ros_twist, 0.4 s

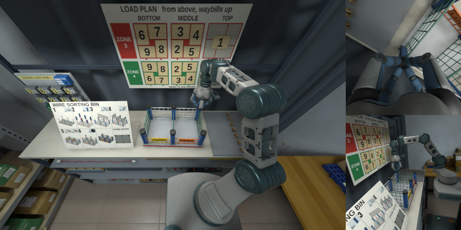R 559 2 1023, 1 1 -100, 15 99 1, 19, tips 0 -20 156, 18 0 154, 0 18 155, -18 0 156. Base. Camera 14 165 1553, 65 2 -76, 2 -100 0

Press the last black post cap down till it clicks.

twist: {linear: {x: 0.002, y: -0.001, z: 0.026}, angular: {x: 0.00, y: 0.00, z: 0.00}}
gripper: {position: 0.004}
thumb: {thumb_x: 0.000, thumb_y: 0.000, thumb_z: 0.000}
index: {index_x: 0.000, index_y: 0.000, index_z: 0.000}
middle: {middle_x: 0.000, middle_y: 0.000, middle_z: 0.000}
ring: {ring_x: -0.003, ring_y: 0.000, ring_z: 0.001}
cmd_vel: {linear: {x: 0.000, y: 0.000}, angular: {z: 0.000}}
